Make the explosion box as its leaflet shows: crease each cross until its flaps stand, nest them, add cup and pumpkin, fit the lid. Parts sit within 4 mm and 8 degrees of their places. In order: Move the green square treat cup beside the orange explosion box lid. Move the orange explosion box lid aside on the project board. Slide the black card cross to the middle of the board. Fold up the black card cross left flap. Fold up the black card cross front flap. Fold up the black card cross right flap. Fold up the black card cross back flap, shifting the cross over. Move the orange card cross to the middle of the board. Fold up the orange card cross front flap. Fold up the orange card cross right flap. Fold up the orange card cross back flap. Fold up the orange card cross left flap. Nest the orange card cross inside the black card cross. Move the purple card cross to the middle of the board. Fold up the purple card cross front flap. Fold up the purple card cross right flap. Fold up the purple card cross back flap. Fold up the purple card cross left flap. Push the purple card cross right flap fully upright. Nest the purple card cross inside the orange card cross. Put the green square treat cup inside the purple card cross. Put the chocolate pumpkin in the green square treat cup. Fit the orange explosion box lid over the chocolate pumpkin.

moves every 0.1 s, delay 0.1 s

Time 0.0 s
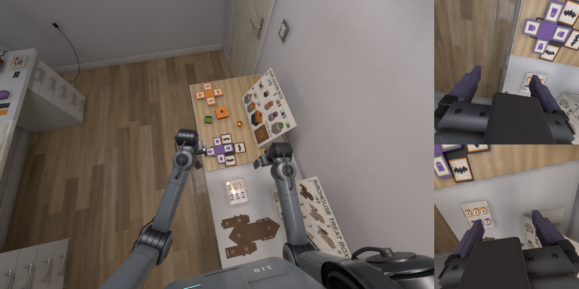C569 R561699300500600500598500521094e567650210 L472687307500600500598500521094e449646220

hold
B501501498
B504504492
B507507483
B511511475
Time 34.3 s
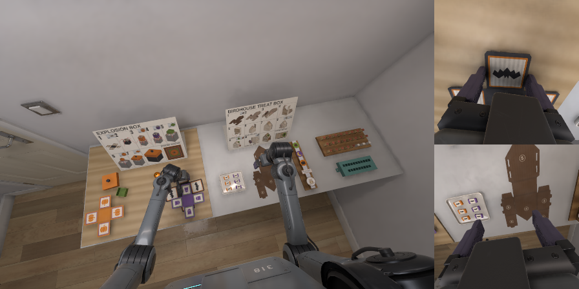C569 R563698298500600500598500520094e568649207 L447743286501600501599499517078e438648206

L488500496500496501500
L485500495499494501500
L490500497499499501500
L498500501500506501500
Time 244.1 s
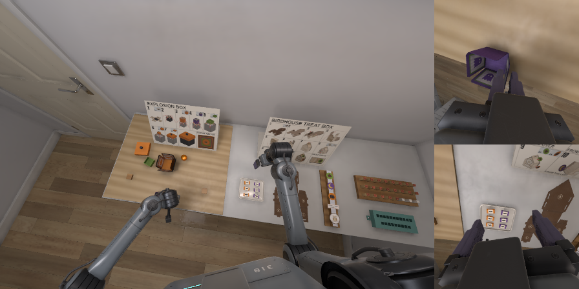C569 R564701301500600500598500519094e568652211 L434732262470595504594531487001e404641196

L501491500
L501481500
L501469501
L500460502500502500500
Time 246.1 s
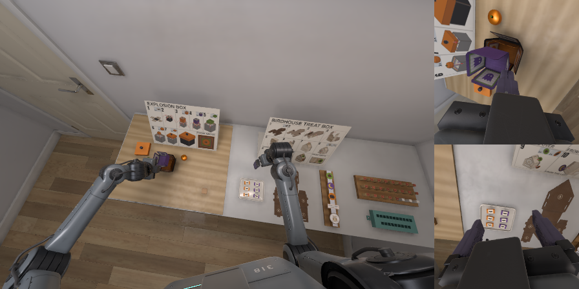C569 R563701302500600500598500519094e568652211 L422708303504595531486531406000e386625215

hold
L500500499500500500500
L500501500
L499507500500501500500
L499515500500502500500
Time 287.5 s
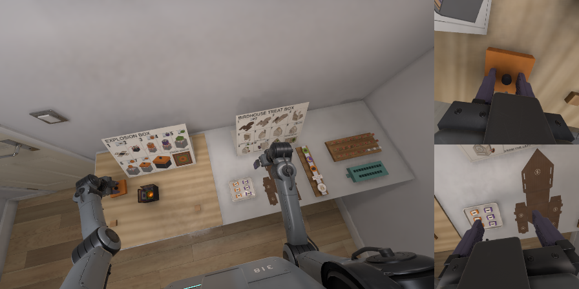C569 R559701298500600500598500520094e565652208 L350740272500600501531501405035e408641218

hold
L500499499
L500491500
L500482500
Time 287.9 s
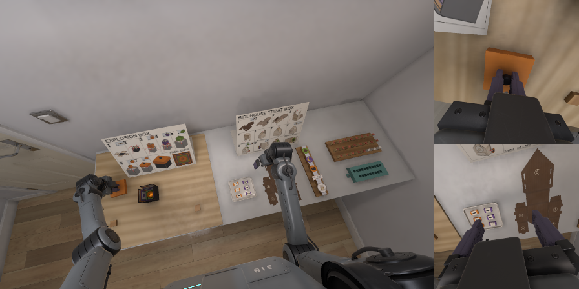C569 R559701298500600500598500520094e565652208 L350740272500600501531501405017e408641218

L499470500
L502461500
L510458499
L521462497500501499500
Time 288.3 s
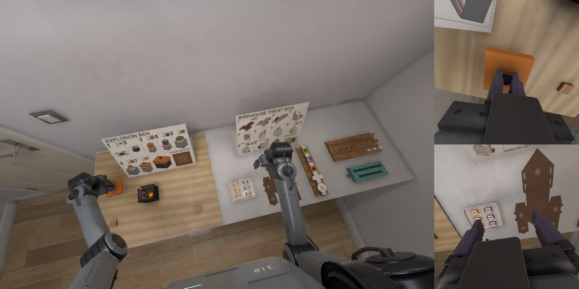C569 R559701298500600500598500520094e565652208 L351727272499600501531501405017e413645213

L535475496499502499500
L545489495499503500500
L550497494500503500500
L551500494500503499500
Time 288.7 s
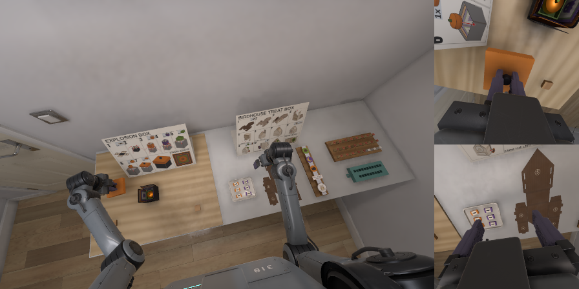C569 R559701298500600500598500520094e565652208 L367715270499600501527501404017e431651204

L551501495500503499500
L550501495
L547501494500502500500
L543500495500503500500
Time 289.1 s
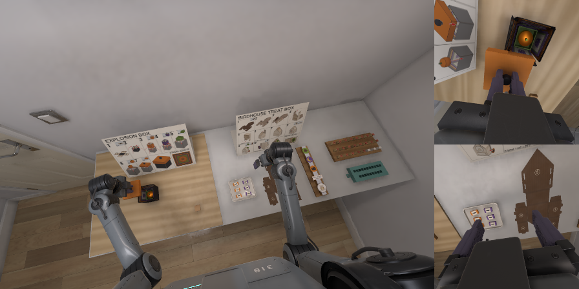C569 R559701298500600500598500520094e565652208 L389716268500600501524501403017e443653194

L533500496
L523500498500501499500
L512500499
hold
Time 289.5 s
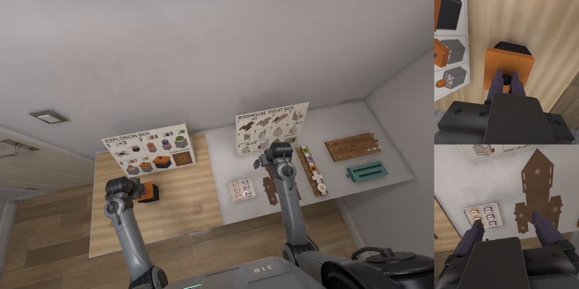C569 R559701298500600500598500520094e565652208 L401715266500600501522501402017e446653189

hold
hold
L497501500499500498500
L494501500497500496500
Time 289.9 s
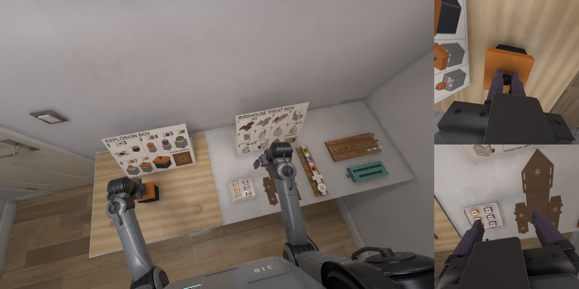C569 R559701298500600500598500520094e565652208 L402716266501600500521500402017e447653190

L490501501496500494500
L488502500495500493500
L489502500496500493500
L491502500497500494500
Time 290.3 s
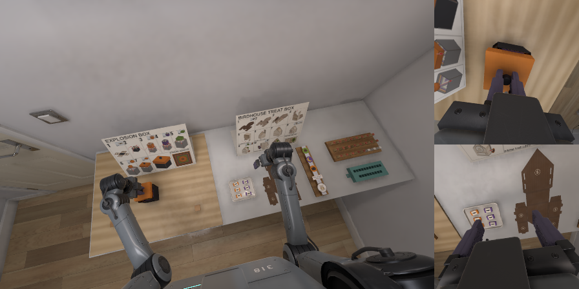C569 R559701298500600500598500520094e565652208 L397717266511599494521492403017e446652200

L495505500498500496500
L498508499
L501508499
L504506498
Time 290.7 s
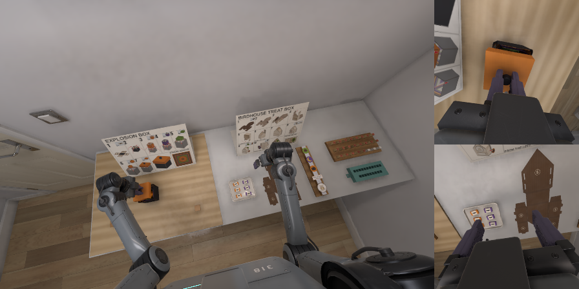C569 R559701298500600500598500520094e565652208 L396719266515599492521489403017e445652203

L506503497
L507501496
L507500496
L506500497
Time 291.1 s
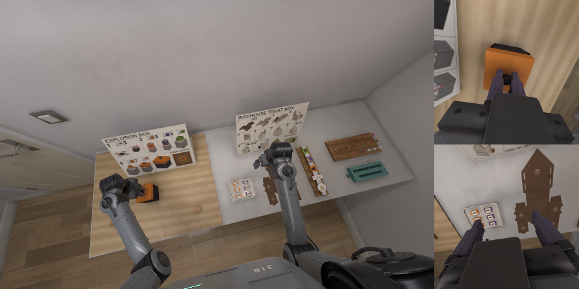C569 R559701298500600500598500520094e565652208 L399720265515599492521489403017e446652201

L504501498501500502500
L502502499502500504500
L501504498504500506500
L501505499505500507500
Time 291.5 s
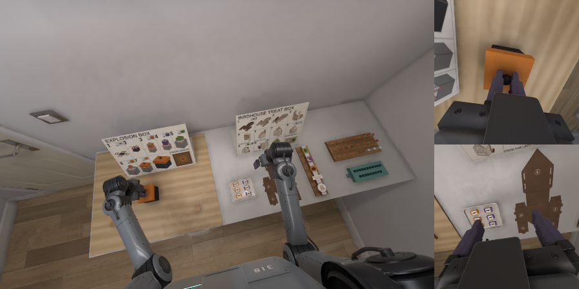C569 R559701298500600500598500520094e565652208 L400721264511599495521492403017e448653197

L502504498505500507500
L502503499504500506500
L501505500
L499507501501500501500e500500497
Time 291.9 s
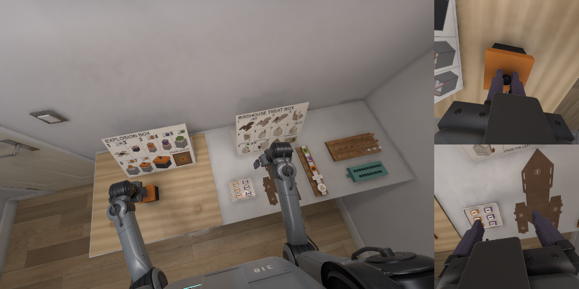C569 R559701298500600500598500520094e565652208 L401723263501600501521501402017e446653187

L499508501
L500508500
hold
L500501500
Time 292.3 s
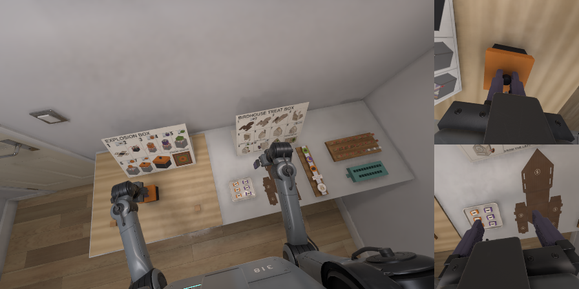C569 R559701298500600500598500520094e565652208 L401726264501600501521501402017e446653187

hold
hold
L500501500500500500516
hold
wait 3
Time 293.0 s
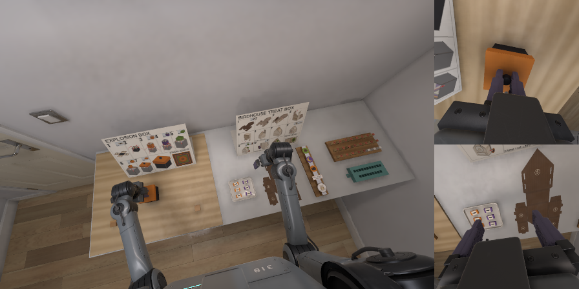C569 R559701298500600500598500520094e565652208 L401726264501600501521501402018e446653187

hold
hold
hold
L500495500
L500485500
